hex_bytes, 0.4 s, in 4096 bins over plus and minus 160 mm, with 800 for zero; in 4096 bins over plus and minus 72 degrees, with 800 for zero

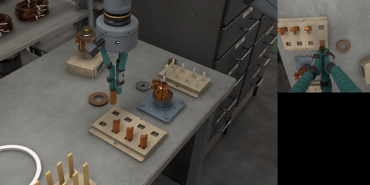R -35 587 756, 0 100 0, -100 0 -7, 6. Camera 689, 3 62 78, 100 -4 0

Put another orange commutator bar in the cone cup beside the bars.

49D63B7FD8057F563EFFF
